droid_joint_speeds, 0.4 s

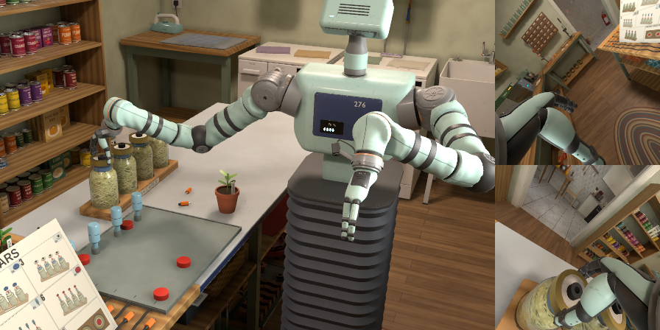R joints -4 47 55 89 48 -129 105, 166 -758 187, 1 0 -100, -41 -91 -1, 67, tips 13 0 104, 18 79 106, 4 80 105. L joints 71 39 -41 98 85 -118 96, 554 110 322, 0 0 -100, -100 0 0, 81, tips 13 10 103, 18 -89 104, 3 -90 105. Torso joints 313. Base. Camera 1640 263 901, -87 -31 -39, -34 94 2

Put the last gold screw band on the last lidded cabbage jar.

[1.15, 0.05, 0.41, -1.04, -1.06, -0.81, 1.49, 0.36, 0.000, 0.000, 0.000, 0.000, 0.000, 0.000, 0.000, 0.000, 0.000, 0.00, 0.00, 0.00, 0.01, 0.01, 0.00, 0.00, 0.00, 0.000, 0.000, 0.000, 0.000, 0.000, 0.000, 0.000, 0.000, 0.000, -0.001, 0.000, 0.000, 0.000]
